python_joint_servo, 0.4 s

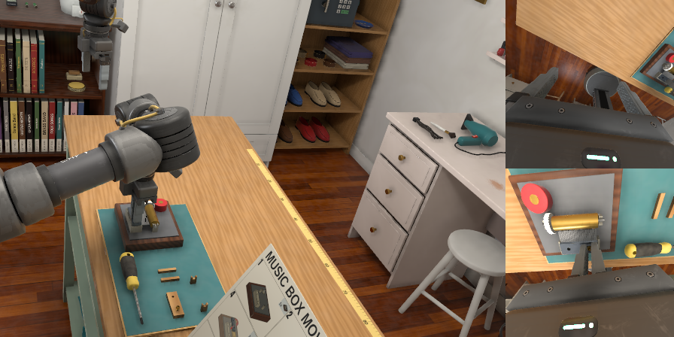R joints 108 7 -110 97 -70 15 5, 510 -62 77, 0 0 -100, -10 -99 0, 8. L joints 139 28 -134 89 -74 42 140, 547 319 278, 0 0 -100, 0 -100 0, 110. Torso joints 699. Base. Camera -24 -1012 910, 59 63 -51, 79 -58 20
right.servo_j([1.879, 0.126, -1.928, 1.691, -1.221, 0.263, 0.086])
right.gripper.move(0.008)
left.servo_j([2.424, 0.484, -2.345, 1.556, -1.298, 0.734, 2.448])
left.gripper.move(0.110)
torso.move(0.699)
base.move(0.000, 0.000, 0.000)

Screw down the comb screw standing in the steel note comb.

right.servo_j([1.876, 0.126, -1.925, 1.687, -1.226, 0.264, 1.095])
right.gripper.move(0.000)
